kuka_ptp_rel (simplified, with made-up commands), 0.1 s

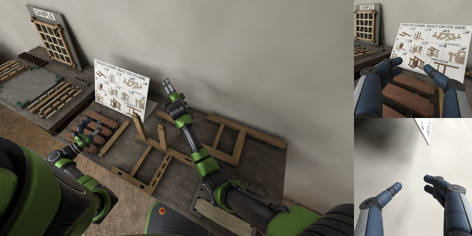R joints -33 21 84 -28 -50 -2, 726 144 1052, 87 49 9, -31 38 87, 45, tips 0 -32 145, 12 30 147, -12 31 147. L joints 64 7 76 89 -102 -7, 491 541 934, 100 4 0, 4 -100 0, 43, tips 0 31 145, 12 -30 147, -12 -30 147. Torso joints 635. Base. Head 8 55. Camera 105 12 1630, 57 8 -82, 14 -99 0

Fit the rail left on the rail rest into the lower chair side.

R: PTP_REL {A1 0.02, A2 0.22, A3 -0.19, A4 -0.21, A5 -1.15, A6 -3.87}
R: GRIP(46.0)
L: GRIP(43.4)
